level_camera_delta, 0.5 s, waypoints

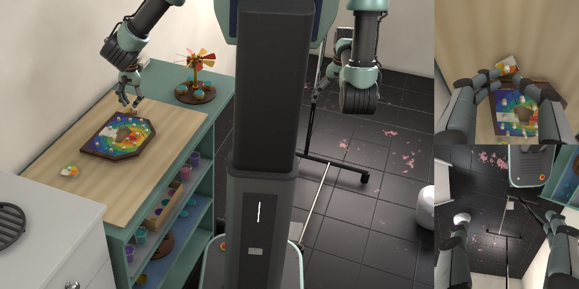R 423 986 1473, 0 100 0, -100 0 10, 126, tips 0 -75 146, 12 74 147, -12 74 147. L -324 1096 1597, -7 100 -5, 90 4 -43, 19, tips 0 19 145, 12 -18 147, -12 -17 147. Base. Camera 1955, 1 63 78, 100 -1 0

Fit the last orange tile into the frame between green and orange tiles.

R500500501 L499519501500500500501t500500500i500500500m500500500 B500500500
